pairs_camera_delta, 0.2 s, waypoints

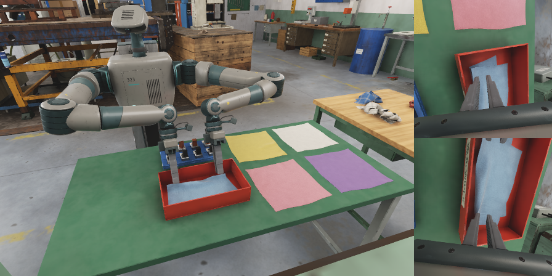R -124 163 904, 13 98 14, 24 10 -97, 17. L 51 133 943, 13 98 13, 24 10 -97, 17. Base. Camera 653, -3 -86 -51

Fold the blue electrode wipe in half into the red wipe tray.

R: position x=+0 y=-22 z=-15 rotation rx=+4.6 ry=-0.7 rz=+1.0 | L: position x=+0 y=-22 z=-15 rotation rx=+5.1 ry=-0.7 rz=+1.0 | base forward=+0 left=+0 turn_left=+0.0
